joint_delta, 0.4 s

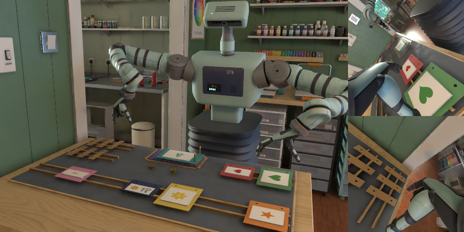R joints 69 101 -72 135 -137 113 -60, 341 -387 905, 5 22 -97, -23 -95 -23, 61, tips 13 -11 103, 13 89 103, 5 37 62. L joints 31 79 -28 110 132 -74 -46, 421 285 873, 9 -2 -100, -1 100 -2, 81, tips 13 25 94, 18 -104 95, 3 -105 96. Torso joints 212. Base. Camera 1476 342 1267, -89 -38 -24, -39 92 2

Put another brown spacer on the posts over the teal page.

R716457254489439512467499t500501500m500500500 L499499499499499500499500t500500500m500500500 T501 B500500500
